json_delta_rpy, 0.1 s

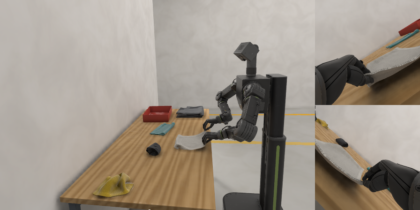R 356 -121 58, 52 12 -85, 84 13 53, 0, tips 13 39 102, 19 47 106, 4 46 104, -11 41 103, -23 43 92. L 365 130 56, 49 -27 -83, -86 4 -52, 0, tips 13 -32 106, 17 -44 106, 3 -43 107, -11 -39 102, -23 -40 92. Base. Camera 381 1656 676, 19 -96 -22, -98 -18 -6

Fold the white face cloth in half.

{"right": {"position": {"x": 0.5, "y": 1.4, "z": -0.6}}, "left": {"position": {"x": 0.0, "y": 0.5, "z": -0.6}, "grip": 0.01}}
